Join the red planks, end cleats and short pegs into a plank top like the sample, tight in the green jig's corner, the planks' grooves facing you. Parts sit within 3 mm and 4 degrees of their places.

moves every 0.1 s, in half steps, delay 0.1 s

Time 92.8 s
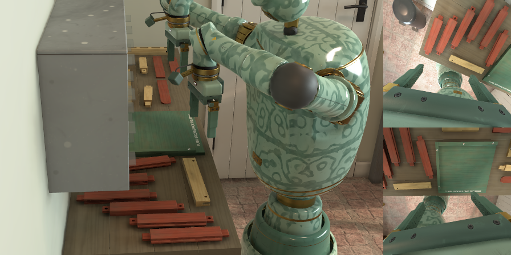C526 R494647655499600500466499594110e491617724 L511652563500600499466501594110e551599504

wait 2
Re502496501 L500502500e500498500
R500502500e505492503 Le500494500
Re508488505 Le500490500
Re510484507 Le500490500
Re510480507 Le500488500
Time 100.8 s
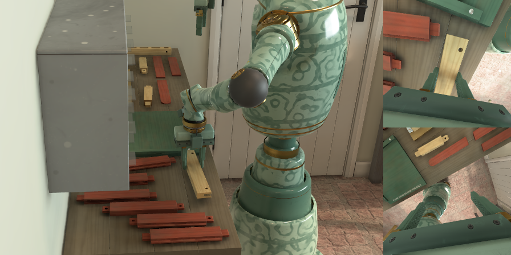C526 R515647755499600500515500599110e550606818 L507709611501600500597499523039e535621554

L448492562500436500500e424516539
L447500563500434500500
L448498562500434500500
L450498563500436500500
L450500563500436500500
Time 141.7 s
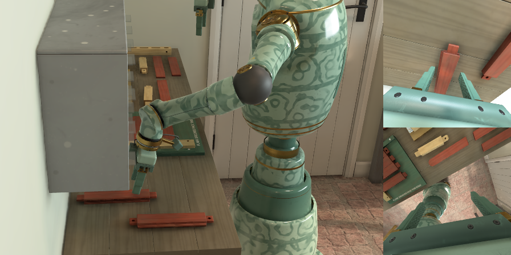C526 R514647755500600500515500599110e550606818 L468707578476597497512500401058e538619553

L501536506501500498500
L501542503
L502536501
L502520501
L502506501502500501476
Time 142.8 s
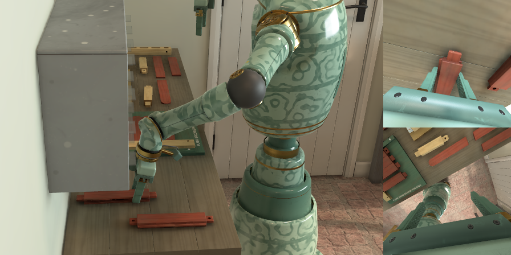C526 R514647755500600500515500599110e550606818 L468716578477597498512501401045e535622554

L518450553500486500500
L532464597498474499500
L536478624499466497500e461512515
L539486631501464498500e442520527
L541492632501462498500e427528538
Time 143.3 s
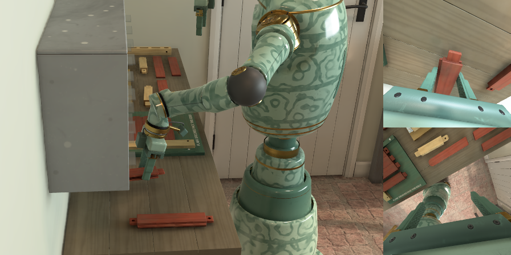C526 R515647755500600500515500599110e550606818 L474706595477597494529501404045e533621555

L539494631501456498500
L533496632501450498500
L532500633499446497500
L531500632498444499500
L531500632500444500500
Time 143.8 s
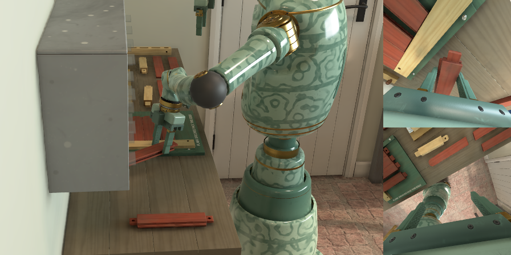C526 R515647755500600500515500599110e550606818 L483705630482597485565500424045e511630571

L529500631500444500500
L531500632500442500500
L530500634500442500500
L531500635501444498500
L530500634501444498500
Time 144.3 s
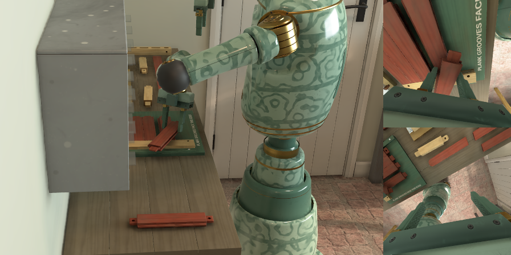C526 R514647755500600500515500599110e550606818 L491705665492597477594500467045e491635608

L530500627500446500500
L525500605502456501500
L519498577502468501500
L510498540503482499500
hold
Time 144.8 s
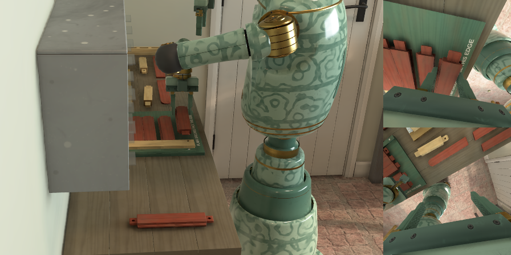C526 R514647756500600500515500599110e550606818 L498705694502597475600500509045e489634639

L500500500
hold
hold
L498518499499500502500
L494536498
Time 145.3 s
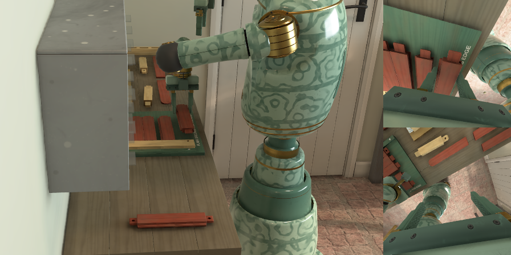C526 R514647755500600500515500599110e550606818 L498705696503597476599500512045e489634640

L492542495
L492536490
L491522480
L487508472
L483506467
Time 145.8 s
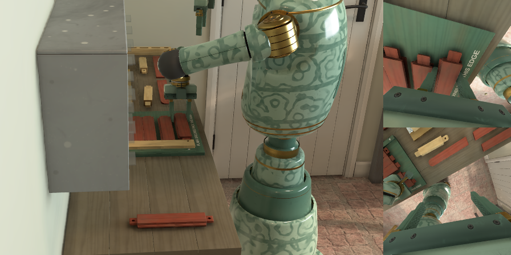C526 R515647756499600500515500599110e550606818 L497713694502597476599501512045e491639639

L485506469
L490506479
hold
L499506494
hold
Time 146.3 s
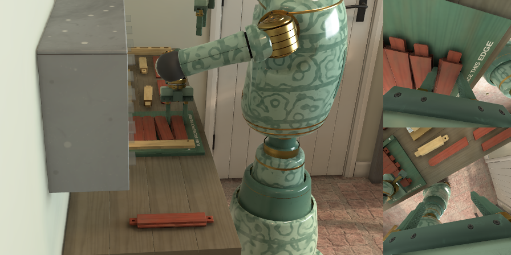C526 R515647756499600500515500599110e550606818 L494713690502597476599501511045e490639634

L499506494500500500510
L499506494500500500507
hold
hold
hold
L501502498
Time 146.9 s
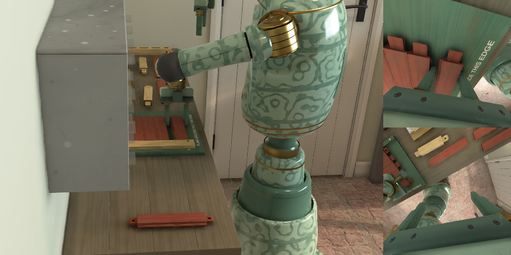C526 R515647755499600500515500599110e550606818 L494714689502597476599500511053e490639633

L504496498
L504474498
L501450496
L501452479502496501500
L505470456504490501503
L506488418511482502500e505496398
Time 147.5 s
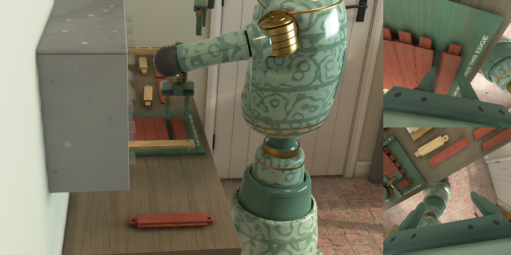C526 R515647756500600500515500599110e550606818 L494706687502597477599501512052e488634631

L505496386514476504504e522504357
L508500371517472504500
L509500370515470503506
L507500368512468503500
L506498370509464504500
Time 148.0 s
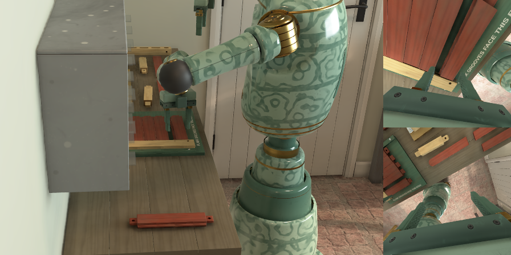C526 R514647755500600500515500599110e550606818 L495705659503599490594501534058e495633594

L505496367505460503500
L506494366502454501500
L506496366500452500500
L508500364499452502500
L506504363501452503500
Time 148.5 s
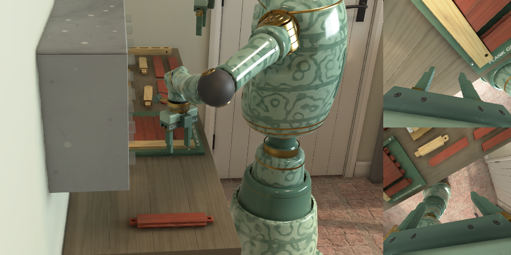C526 R514647755500600500515500599110e550606818 L497704624502600497574500567058e521625562

L506506363501452503500
L506506363499450502500
L506506366499450502500
L505506365501452503500
L506506366501452503500
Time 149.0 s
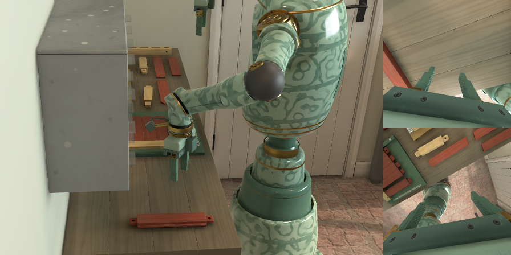C526 R515647755500600500515500599110e550606818 L498705587502600498537501593058e547615550

L506504366501452503500e548484493
L508504371501454503500
L504504395501462503500
L504504424500472500500
L502500461
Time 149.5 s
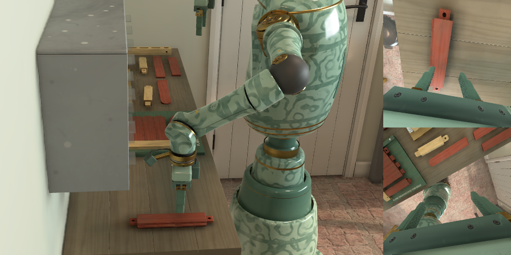C526 R515647755500600500515500599110e550606818 L499707554500600500496500600058e558610548

hold
hold
L502500501
hold
hold
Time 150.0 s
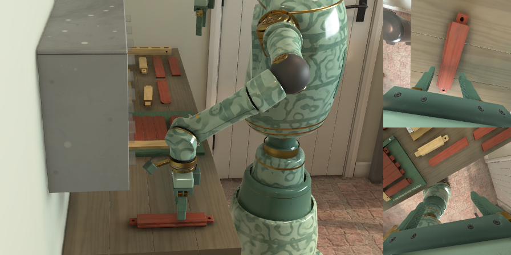C526 R515647755500600500515500599110e550606818 L500707549500600500491500600058e558610548

hold
L499520504
L498540506
L497546505
L499538502
L500522500500500500500
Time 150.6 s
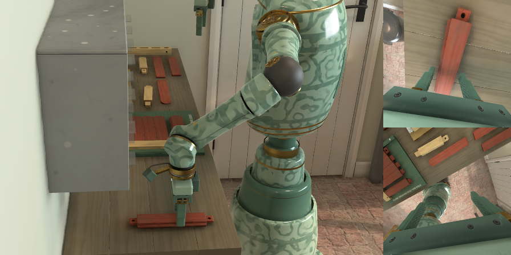C526 R514647755500600500515500599110e550606818 L499714550500600500491500600058e554612549

L500506500500500500476
hold
hold
hold
L503494499
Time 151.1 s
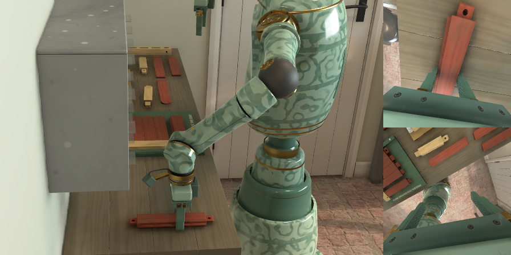C526 R514647755500600500515500599110e550606818 L499717550500600500491500600045e552613549

L503472499
L500450507500502500500
L500442540500514500500
L500450581500528500500
L497472610500538500500
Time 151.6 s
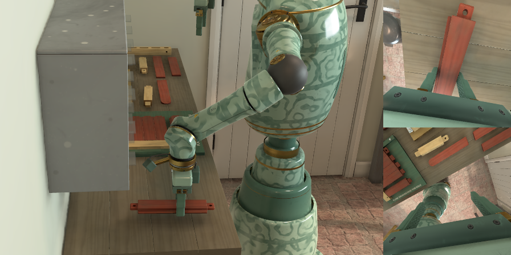C526 R515647755500600500515500599110e550606818 L499707555500600500498500600045e557610548

L498492628501544498500
L498502635501546498500
L500502636502546501500
L500502636502546501500
L500502636501546498500
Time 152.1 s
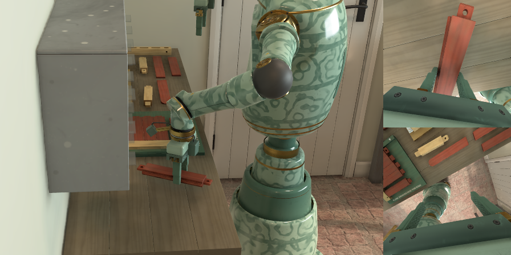C526 R514647755500600500515500599110e550606818 L499705589500600500537500593045e549613550

L498500635501546498500e408542531
L499500633502546501500e401538543
L505500632502546501500e401542553
L514500633500546500500e399546568
L521500633500544500500e400544580
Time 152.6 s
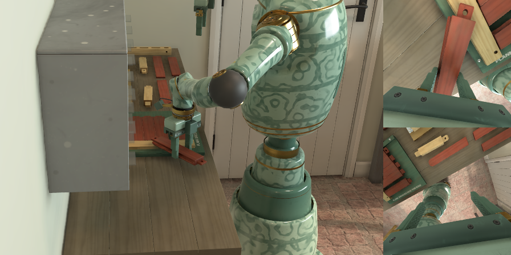C526 R514647755500600500515500599110e550606818 L499706625500600500573500569045e525625560

L525498633500544500500
L528498633503544499500
L527498630503544499500
L528500628500544500500
L526498625500542500500
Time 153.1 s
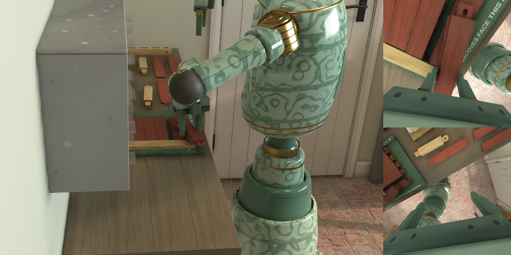C526 R514647755500600500515500599110e550606818 L506706660500600499594500534045e500636587

L523498604502534501500
L517498573503524499500
L509498537503512499500
hold
hold
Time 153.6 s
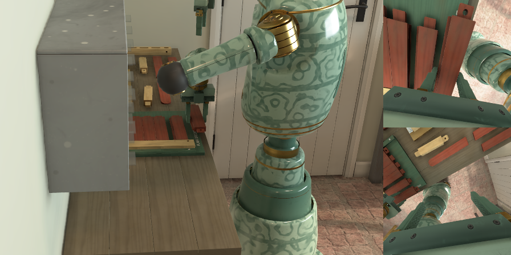C526 R514647755500600500515500599110e550606818 L511706680500600500599500512045e491639612

hold
hold
L498518499499500502500
L497538498498500503500
L495542492
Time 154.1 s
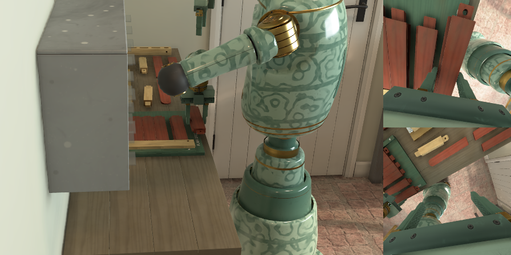C526 R515647755500600500515500599110e550606818 L510708680499600499599501512045e492640612

L493534486
L487520480
L486506474
L482504469
L483504472
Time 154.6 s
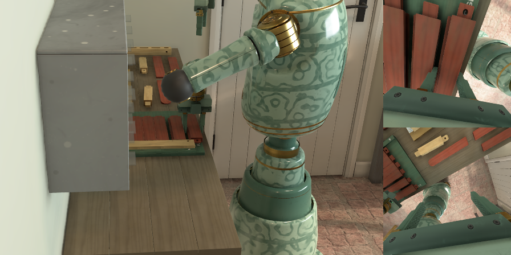C526 R515647756499600500515500599110e550606818 L508714675499600499599501512045e494644607

L489504481
hold
L498504496
hold
L498504496499500502510
L498504496499500502507
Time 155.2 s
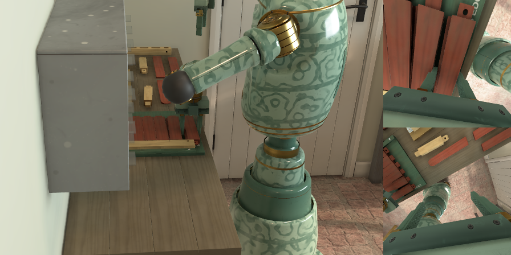C526 R515647756500600500515500599110e550606818 L506714673499600499599501512045e495643604

L500502500500500500500
L502500501
L502496501
L503484499
L503468499
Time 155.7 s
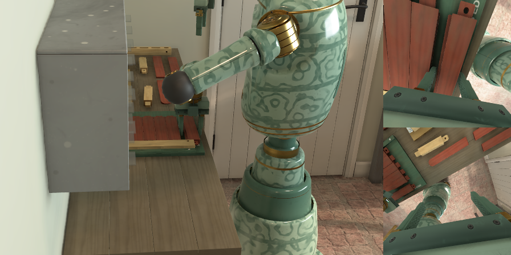C526 R514647755500600500515500599110e550606818 L506714672499600499599501512052e495643604

L502462501
L505466503
L522478510
L540492519500500500464
L549500524
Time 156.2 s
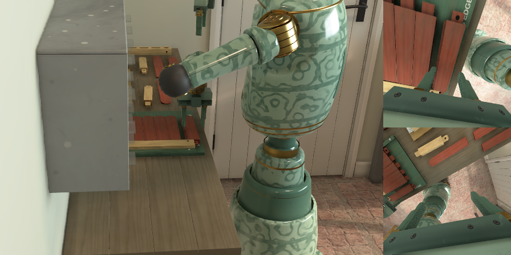C526 R514647755500600500515500599110e550606818 L509706674499600499599501512052e493638605

L547500523
L529500514
L511500505
hold
L501498498498500499496
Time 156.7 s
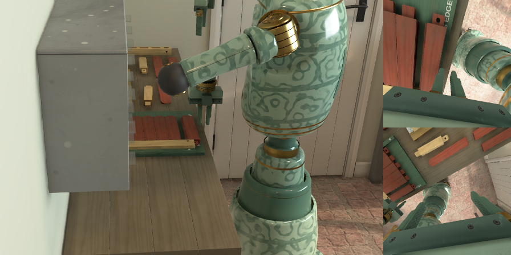C526 R514647755500600500515500599110e550606818 L517707678498600499599502512016e492640612

hold
L500502500500500500500
L500516500
L500528500
L500532500
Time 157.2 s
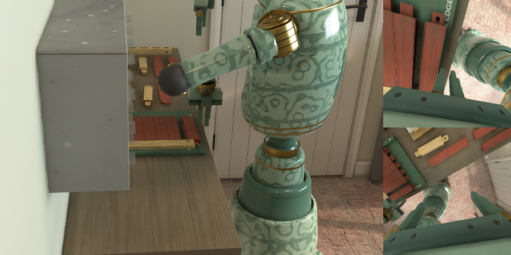C526 R514647755500600500515500599110e550606818 L517709678499600499599501512012e492641612

L498532499
L491520499
L482506498
L474498495
L474498495
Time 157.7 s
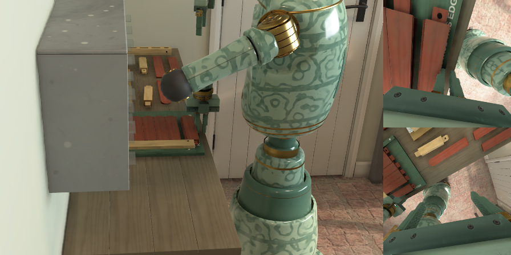C526 R515647755500600500515500599110e550606818 L514714677499600499599501512012e494644611

L473500497
L478500497
L487498498
hold
hold
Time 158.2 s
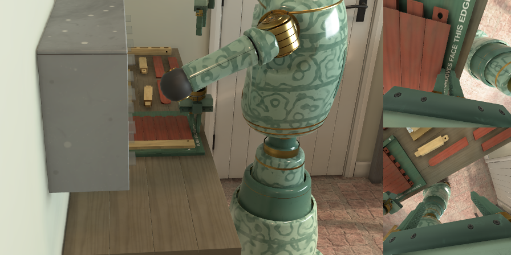C526 R515647755499600500515500599110e550606818 L509714677500600499599500511011e494643609

hold
L503500499
L510496499
L510480499
L504462501
L502438501e486466500
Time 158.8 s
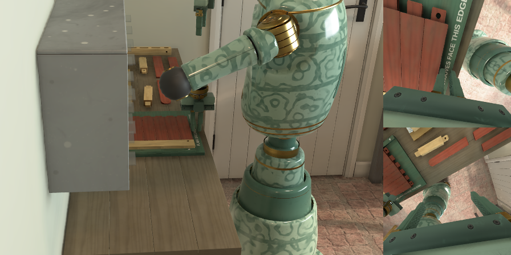C526 R514647755500600500515500599110e550606818 L511711677499600499599501512012e493642609

L503424499
L501432498
L501450498
L500474500
L502490501
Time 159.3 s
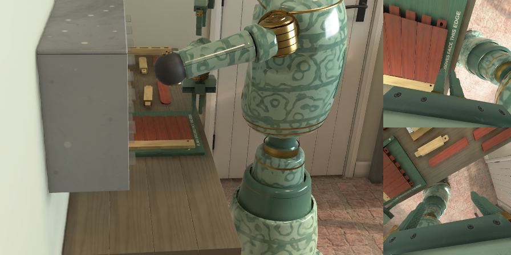C526 R514647755500600500515500599110e550606818 L511695677499600499599501512012e489632609

hold
hold
B500500501
B502496509
B505490523
B509483539
